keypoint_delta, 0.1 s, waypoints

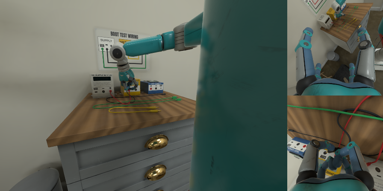R -75 94 557, 18 89 43, -92 0 38, 6, tips 0 -11 112, 6 0 74, 0 8 110, -6 0 74. L -328 -272 -38, 20 55 81, 97 -23 -8, 126, tips 0 73 123, 73 0 123, 0 -73 123, -73 0 123. Base. Head -58 13. Camera 156, 0 23 97, 100 0 0

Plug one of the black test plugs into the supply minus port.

R421500455454500519462500501t500515486i570500547m500479479r430500548 L500500500 B500500500 E500500
